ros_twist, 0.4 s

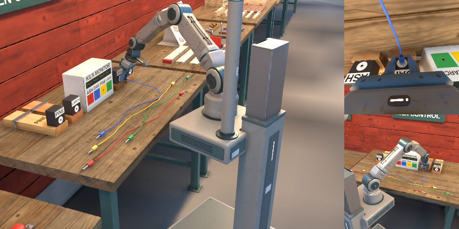R 747 -58 67, 39 14 -91, -34 94 0, 32. Base. Camera -839 1358 856, 59 -68 -43, -75 -66 0

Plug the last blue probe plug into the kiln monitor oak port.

twist: {linear: {x: 0.002, y: 0.002, z: 0.002}, angular: {x: 0.00, y: 0.00, z: 0.00}}
gripper: {position: 0.032}
cmd_vel: {linear: {x: -0.001, y: 0.000}, angular: {z: -0.004}}
